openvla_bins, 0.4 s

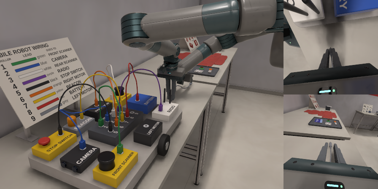R 305 -95 1500, 48 7 88, 85 20 -48, 25. L 154 13 1205, 7 85 53, -90 -18 41, 13. Base. Camera 542, 0 -92 -39

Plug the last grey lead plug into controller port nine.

137 129 143 128 119 124 50 128 128 128 128 128 128 1 128 128 128
